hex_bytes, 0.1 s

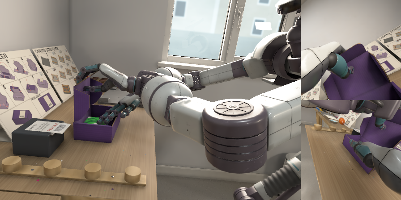R -58 388 873, 3 96 -29, -75 -17 -63, 35, tips 73 128 92, 38 177 120, 6 189 126. L -229 214 829, -83 55 2, 55 83 0, 12, tips 22 -51 149, 29 -84 154, 5 -82 153. Base. Camera 1227, 3 28 96, 99 -10 0

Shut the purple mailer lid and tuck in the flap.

800800800800800800D4F8008008008008008008008008007FC7F87F5800800800EAB7F480D8018037E480E7F37F2802800800800
